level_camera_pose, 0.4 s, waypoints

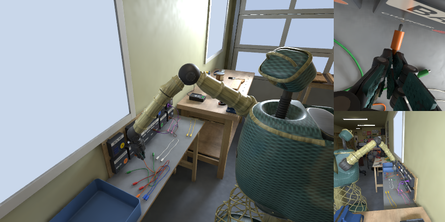R -197 877 961, 7 98 20, 50 -21 84, 5. Base. Camera 942, -1 48 88, 100 2 0
R451719490507598520550479584005 B500500500

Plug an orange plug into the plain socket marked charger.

R448719492507598520550479584000
